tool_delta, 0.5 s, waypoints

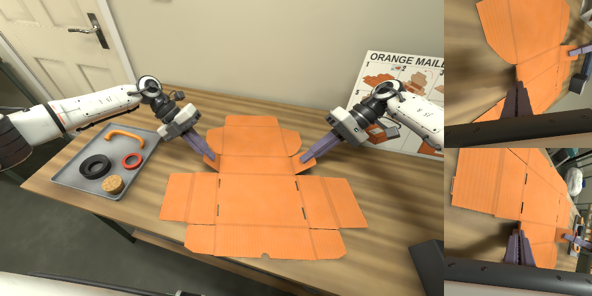R 262 454 350, -63 75 -22, -77 -64 3, 2. L -39 455 363, 61 74 -27, 77 -64 -3, 2. Base. Head 9 49. Camera 1296, 0 75 66, 100 0 0

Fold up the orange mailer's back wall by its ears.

R509501498495481480499 L490501497495520521498 B500500500 E500500
